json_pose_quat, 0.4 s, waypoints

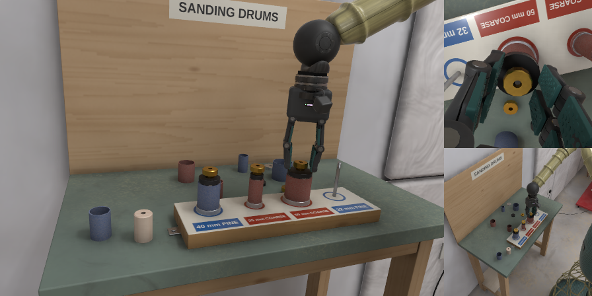R 551 -328 984, 0 0 -100, 82 58 0, 40. Camera 198 245 1180, 69 -67 -27, -68 -73 5
{"arm": {"position": [0.551, -0.328, 0.984], "rotation": [0.001, 0.459, 0.888, 0.002], "gripper": 0.040}}

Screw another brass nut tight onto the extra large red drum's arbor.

{"arm": {"rotation": [-0.001, 0.064, 0.998, 0.002]}}
